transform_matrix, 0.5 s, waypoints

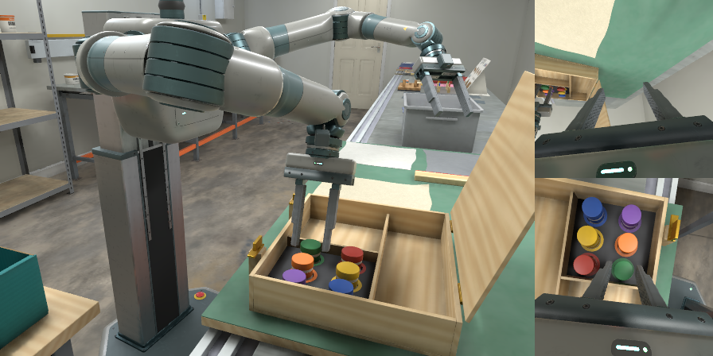R 544 -194 64, 6 -34 -94, -98 -18 0, 49. L 709 345 249, 44 -56 -70, 75 66 -5, 80. Base. Camera 809 -829 447, -46 82 -35, 87 50 1
right matrix: 0.166 -0.984 0.059 0.544 -0.923 -0.176 -0.343 -0.194 0.348 0.003 -0.937 0.064; gripper: 0.049
left matrix: -0.492 0.749 0.444 0.709 0.503 0.661 -0.557 0.345 -0.710 -0.050 -0.702 0.249; gripper: 0.080
base: 0.000 0.000 0.000

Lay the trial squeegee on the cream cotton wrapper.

right matrix: 0.168 -0.984 0.054 0.542 -0.932 -0.177 -0.316 -0.184 0.321 0.003 -0.947 0.115
left matrix: -0.795 0.471 0.382 0.713 0.358 0.873 -0.332 0.416 -0.490 -0.127 -0.862 0.215; gripper: 0.085
